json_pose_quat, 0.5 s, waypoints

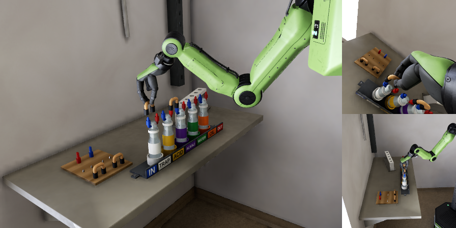R 574 -296 1040, 0 0 -100, 87 -49 0, 7, tips 15 35 124, 23 57 125, 6 57 125, -10 42 56. Base. Camera 405 718 1344, 9 -94 -33, -100 -8 -4
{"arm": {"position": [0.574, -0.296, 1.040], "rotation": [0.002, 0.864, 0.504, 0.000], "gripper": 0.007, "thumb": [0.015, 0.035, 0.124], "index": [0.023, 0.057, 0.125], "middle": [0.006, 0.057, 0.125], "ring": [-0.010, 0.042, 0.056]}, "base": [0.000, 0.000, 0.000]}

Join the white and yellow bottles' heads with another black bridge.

{"arm": {"position": [0.571, -0.297, 1.042], "gripper": 0.000, "thumb": [0.017, 0.051, 0.118], "index": [0.022, 0.050, 0.123], "middle": [0.006, 0.050, 0.122]}, "base": [0.000, 0.000, -0.083]}
